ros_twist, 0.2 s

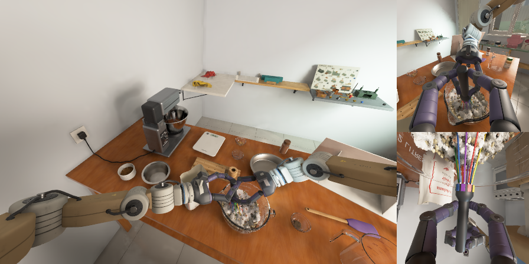R 397 -129 197, -13 86 -49, -99 -15 -1, 14, tips 0 -14 145, 0 16 146. L 393 -108 273, 32 -93 -16, -95 -32 1, 14, tips 0 15 145, 0 -16 146. Base. Head 1 38. Camera 103 0 725, 79 2 -62, 3 -100 0

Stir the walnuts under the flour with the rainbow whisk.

right_twist: {linear: {x: 0.000, y: 0.000, z: 0.000}, angular: {x: 0.00, y: 0.00, z: 0.00}}
right_gripper: {position: 0.000}
right_thumb: {thumb_x: 0.000, thumb_y: 0.000, thumb_z: 0.000}
right_index: {index_x: 0.000, index_y: 0.000, index_z: 0.000}
left_twist: {linear: {x: 0.000, y: 0.000, z: 0.000}, angular: {x: 0.00, y: 0.00, z: 0.00}}
left_gripper: {position: 0.000}
left_thumb: {thumb_x: 0.000, thumb_y: 0.000, thumb_z: 0.000}
left_index: {index_x: 0.000, index_y: 0.000, index_z: 0.000}
cmd_vel: {linear: {x: 0.000, y: 0.000}, angular: {z: 0.00}}
head: {pan: 0.00, tilt: 0.00}
